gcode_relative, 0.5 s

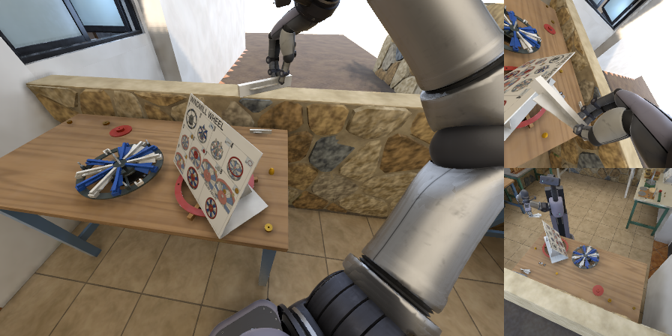R 440 -250 421, 0 0 -100, 100 0 0, 5, tips 13 29 104, 21 47 105, 6 47 105, -8 36 47. Base. Head -26 46. Camera 121 -35 538, 63 -30 -72, -43 -90 0

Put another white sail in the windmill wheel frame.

G91 G1 X0.2 Y-0.1 Z-0.1 A0.1 B0.0 C0.0 S0.0
M100 (base) 56.1 56.3 2.6
